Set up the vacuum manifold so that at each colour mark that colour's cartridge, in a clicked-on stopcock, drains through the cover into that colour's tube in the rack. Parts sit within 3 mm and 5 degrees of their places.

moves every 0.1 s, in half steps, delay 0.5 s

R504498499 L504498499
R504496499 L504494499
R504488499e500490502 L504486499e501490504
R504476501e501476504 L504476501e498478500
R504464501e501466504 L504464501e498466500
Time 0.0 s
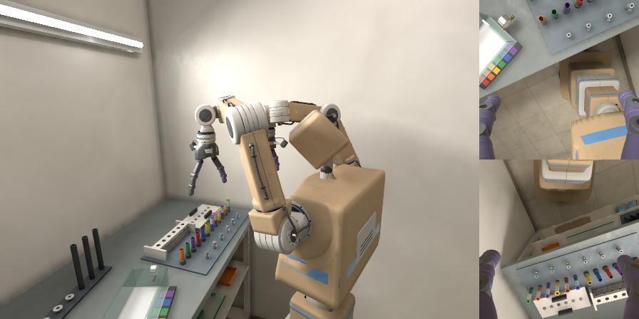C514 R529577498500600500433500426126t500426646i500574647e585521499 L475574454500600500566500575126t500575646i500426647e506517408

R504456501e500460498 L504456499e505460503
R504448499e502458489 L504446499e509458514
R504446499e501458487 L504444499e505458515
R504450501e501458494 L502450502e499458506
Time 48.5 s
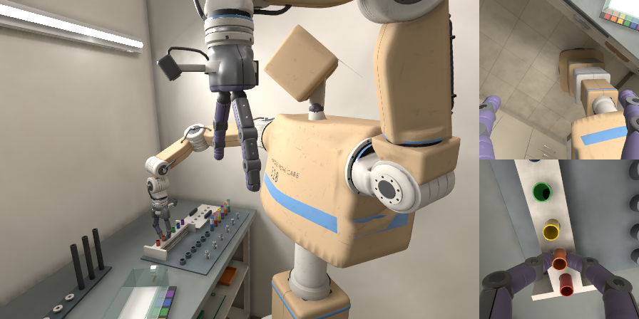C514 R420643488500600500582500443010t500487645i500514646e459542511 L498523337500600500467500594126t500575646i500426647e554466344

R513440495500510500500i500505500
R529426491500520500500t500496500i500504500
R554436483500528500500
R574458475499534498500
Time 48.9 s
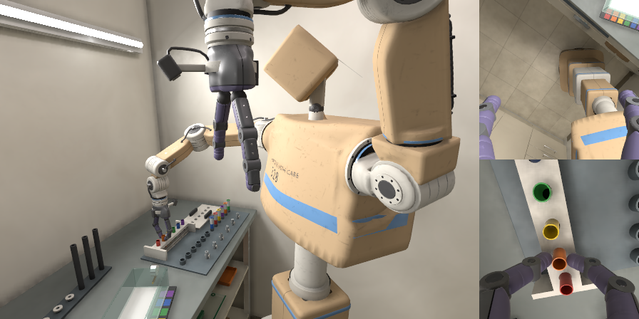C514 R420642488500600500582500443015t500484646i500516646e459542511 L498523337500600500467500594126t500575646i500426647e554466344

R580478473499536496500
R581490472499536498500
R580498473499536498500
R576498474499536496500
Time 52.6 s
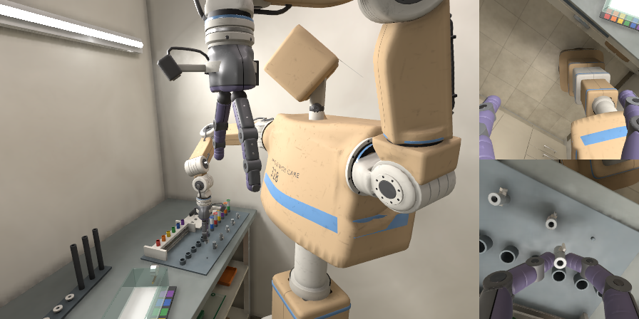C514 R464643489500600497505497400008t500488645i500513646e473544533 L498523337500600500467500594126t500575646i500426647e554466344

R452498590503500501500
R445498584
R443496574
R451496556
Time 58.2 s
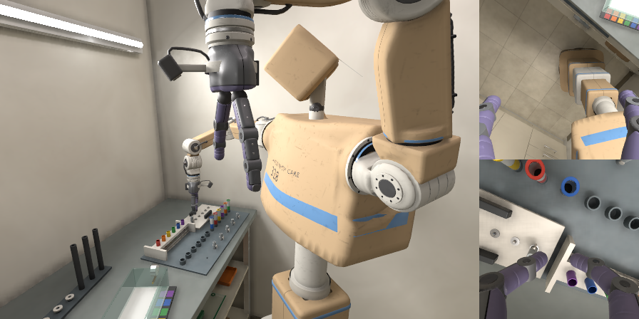C514 R450632524499600497504497400024t500479646i500520646e492538550 L499523337500600500467500594126t500575646i500426647e554466343

R549534427e444516456
R539552446
R523550471
R509536490
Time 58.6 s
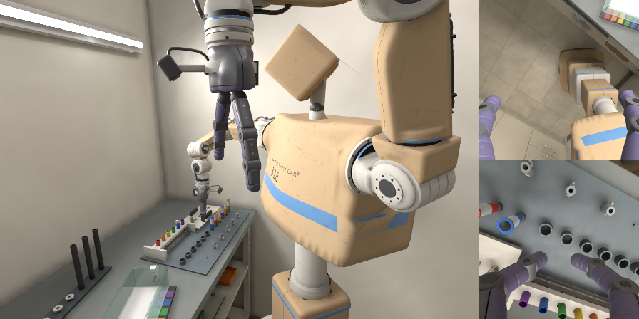C514 R463632504499600498504498400025t500479646i500520646e485539545 L498523337500600500467500594126t500575646i500426647e554466343

R504516499
hold
hold
hold
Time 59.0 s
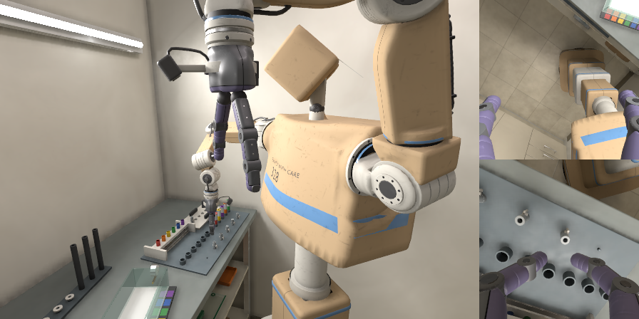C514 R472641490500600498504498400025t500479646i500521646e476544537 L498523337500600500467500594126t500575646i500426647e554466344

hold
R501512497
R502528499t500505500i500496500
R502530499
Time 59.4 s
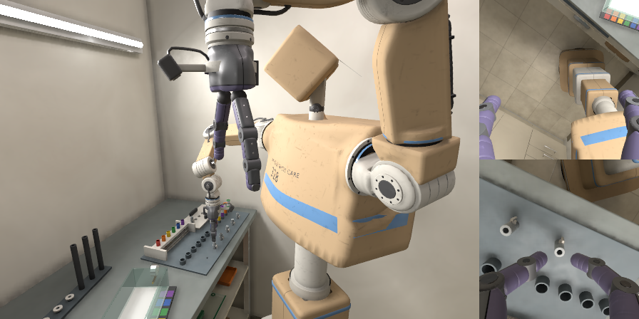C514 R473644490500600498504498400025t500479646i500521646e476545536 L498522337500600500467500594126t500575646i500426647e554466344

R502524499t500505500i500496500
R504512499t500505500i500495500
Rt500505500
Rt500505500i500495500
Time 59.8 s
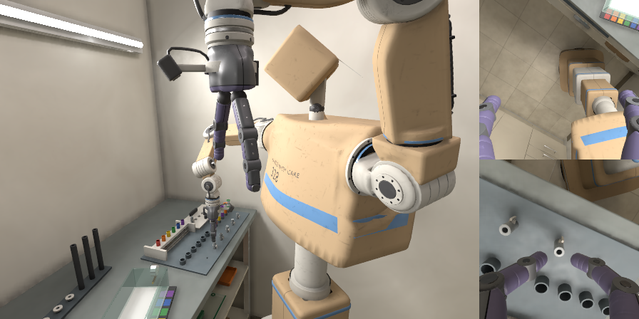C514 R473646489500600497504497400025t500479646i500521646e475545536 L498523337500600500467500594126t500575646i500426647e554466344

Rt500501500i500499500
Rt500504498i500493497
R502494499t500508496i500488494
R500482500t500511495i500484493
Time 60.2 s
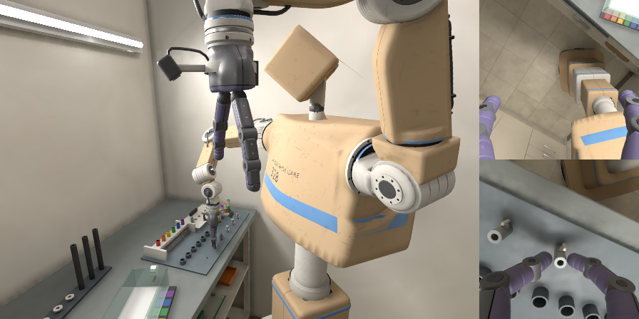C514 R473651490500600498504498400013t500486646i500515646e475548535 L498523337500600500467500594126t500575646i500426647e554466344

R500468504
R491462525
R479462549
R466474572
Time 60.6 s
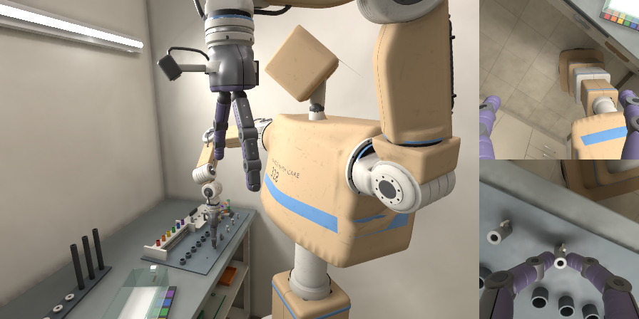C514 R473651490500600497504497400010t500487646i500514647e475548535 L498523337500600500467500594126t500575646i500426647e554466344

R461488582
R458494585
R457496588
R459496587
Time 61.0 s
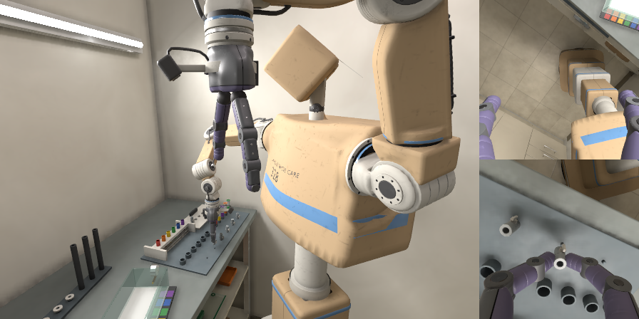C514 R471646492500600497504497400008t500488646i500513646e477545538 L498523337500600500467500594126t500575646i500426647e554466344

R459496587
R458496590
R461498586
R463498581
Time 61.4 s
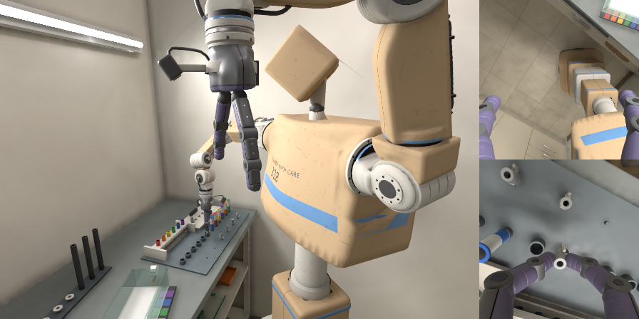C514 R461643512500600497504497400008t500488646i500513646e490541548 L498523337500600500467500594126t500575646i500426647e554466344

R464496572
R473496556
R483496539e483498490
R495496519
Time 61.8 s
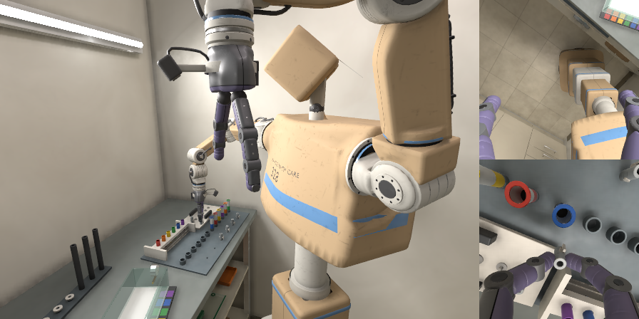C514 R452643531501600497504497400008t500488646i500513646e492540549 L498523337500600500467500594126t500575646i500426647e554466344

hold
R504496499503500501500
hold
hold
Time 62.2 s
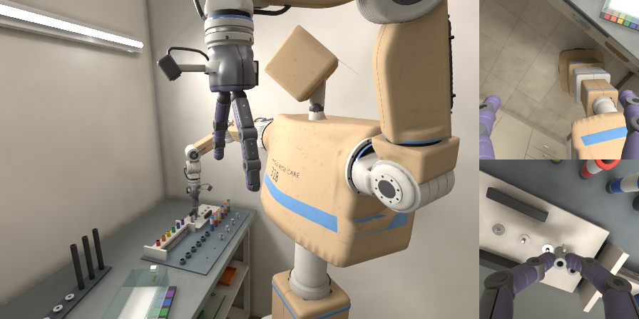C514 R444643545501600496504496400008t500488646i500513646e489541547 L498523337500600500467500594126t500575646i500426647e554466343

R502502499502500499500
R504506499504500499500
R503508497
R504506499
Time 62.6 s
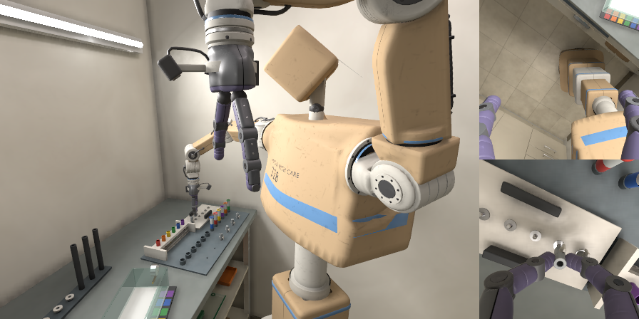C514 R444643547500600497504497400008t500488646i500513646e488541547 L498523337500600500467500594126t500575646i500426647e554466343

R504506499
R504506499
R502502499
hold
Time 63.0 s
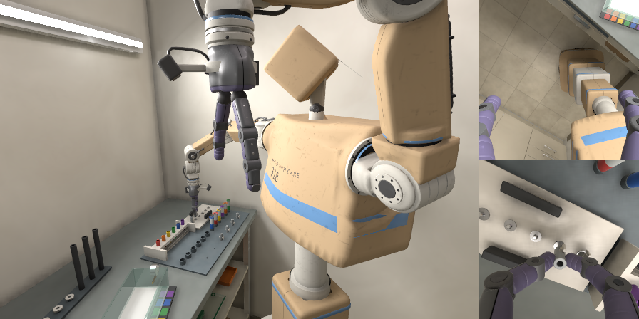C514 R444644547501600499504499400008t500488646i500513646e488541547 L498523337500600500467500594126t500575646i500426647e554466344

hold
hold
R504500499t500519490i500473486
R504504499t500530481i500459472
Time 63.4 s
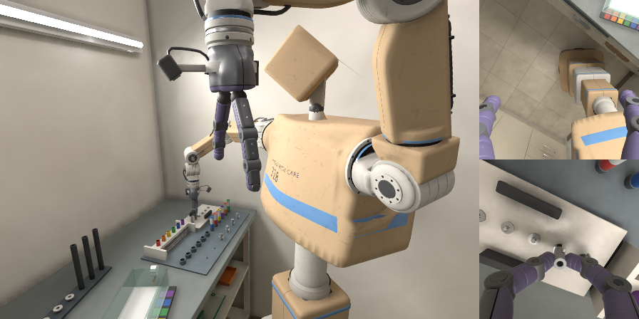C514 R444646547501600499504499400008t500488646i500513646e487542546 L498523337500600500467500594126t500575646i500426647e554466344

R504506499t500533477i500454465
R503510501
R503514503t500532479
R505518502t500530480
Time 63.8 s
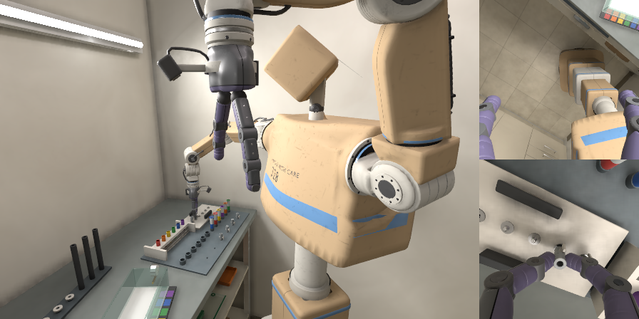C514 R443646547501600499504499400008t500488646i500513646e487542546 L498523337500600500467500594126t500575646i500426647e554466344

R504518500t500531480
R504516499499500498500
hold
hold
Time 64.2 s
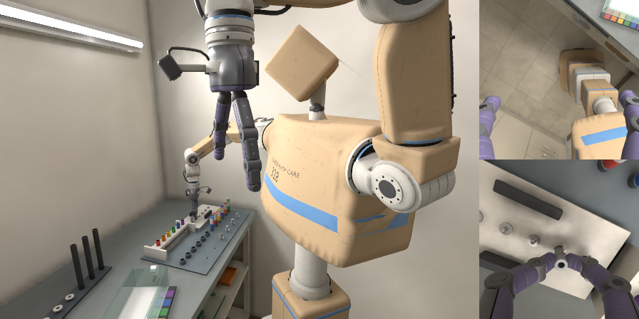C514 R444648547500600499504499400005t500491644i500513645e486543545 L499523337500600500467500594126t500575646i500426647e553466344

hold
R504500499
R504488499
R504488499
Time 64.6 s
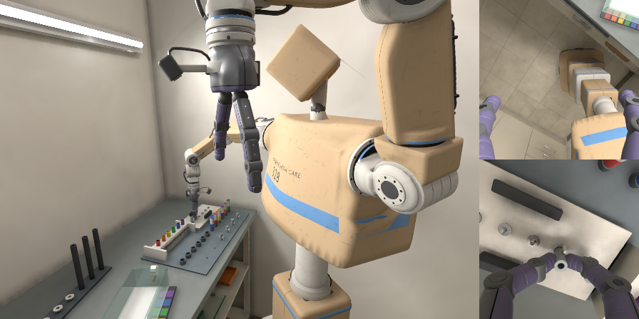C514 R444648547500600499504499400005t500490644i500512645e485543545 L499523337500600500467500594126t500575646i500426647e553466344

R504490499
hold
hold
hold
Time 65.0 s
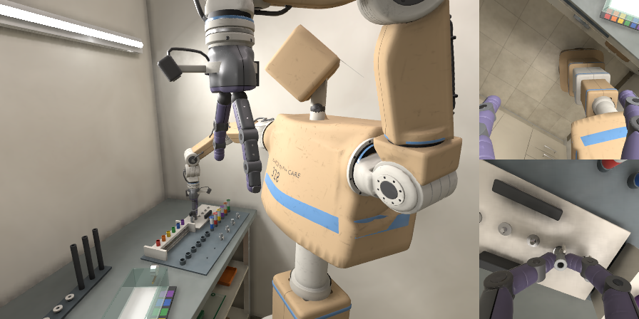C514 R444647547501600498504498400005t500490644i500512645e486543545 L498523337500600500467500594126t500575646i500426647e553466344

R501496497t500524486i500465478
R501498497t500507497i500488496
Rt500499500i500501500
R504492499
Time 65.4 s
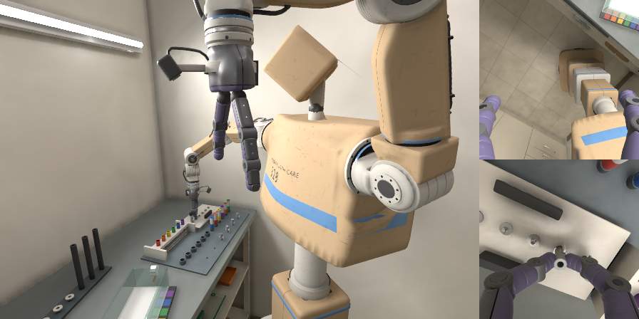C514 R444647547501600499504499400005t500490644i500512645e486542546 L498523337500600500467500594126t500575646i500426647e554466343

R504478499t500498499i500502499
R507460495t500496500i500503500
R521446477t500492500i500506500
R538442455t500493501i500505501
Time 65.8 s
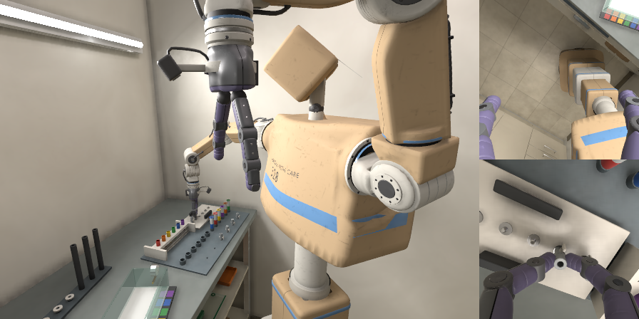C514 R444647547501600498504498400007t500489645i500513646e486542546 L498523337500600500467500594126t500575646i500426647e554466344

R556460435
R568480421
R572494416i500501500
R575496412497500499500
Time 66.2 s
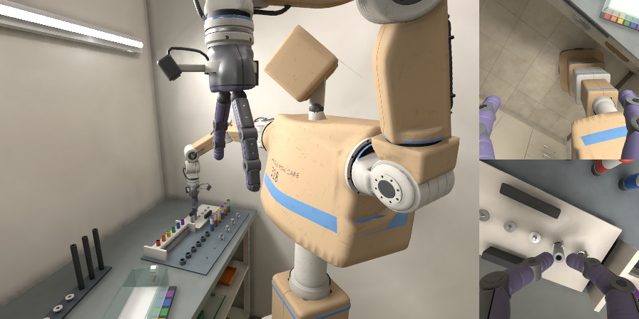C514 R445640545501600499504499400017t500483645i500517646e490540549 L498523337500600500467500594126t500575646i500426647e554466344

R575498412
R574502415497500499500
R569516419
R561532431
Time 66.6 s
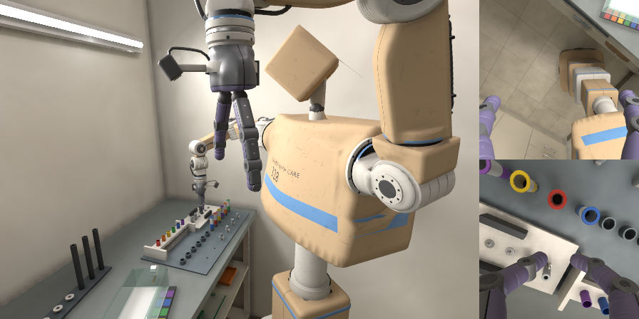C514 R456635532500600499504499400024t500479645i500520646e497538552 L499523337500600500467500594126t500575646i500426647e554466344

R540540454497500499500
R520538479e473508487
R509522494498500501500
hold
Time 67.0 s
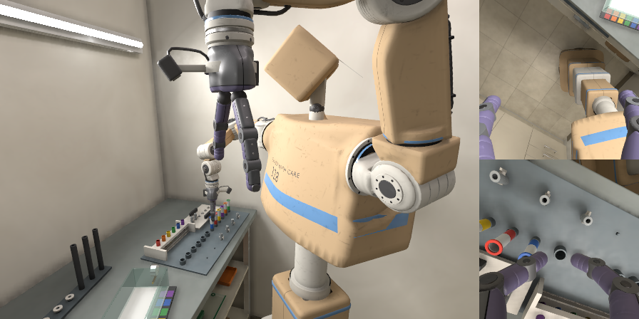C514 R473637512500600499504499400025t500479646i500521646e497539552 L499523337500600500467500594126t500575646i500426647e553466344

hold
hold
hold
hold
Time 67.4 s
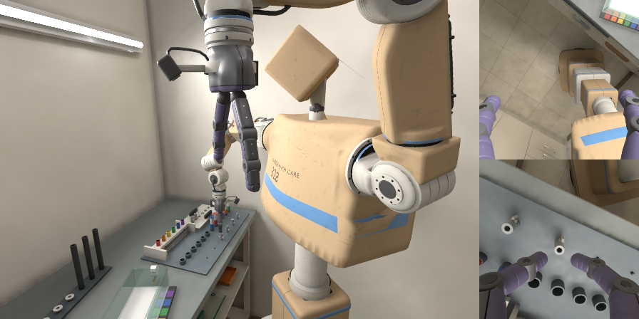C514 R479644506500600498504498400025t500479646i500521646e491541549 L498523337500600500467500594126t500575646i500426647e553466344

R501498497
R501498497
hold
hold
R502512499
